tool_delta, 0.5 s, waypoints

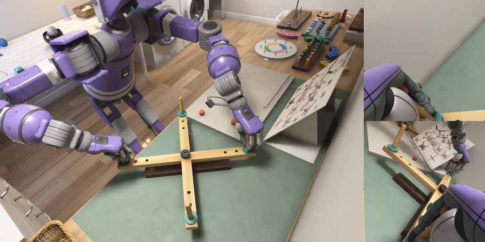R -276 622 475, 13 99 1, 97 -13 22, 8, tips 15 36 124, 24 58 125, 7 60 126, -10 41 61. L 165 627 501, 8 99 -11, -53 14 84, 8, tips 16 -35 124, 24 -56 125, 6 -60 125, -10 -41 61. Base. Camera 736, -7 70 71, 99 10 0

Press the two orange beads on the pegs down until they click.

R500499502501501500492t500505499i500499500m500497499r500499501 L499501501499500500492t500496499i500500500m500502500r500500501 B500500500
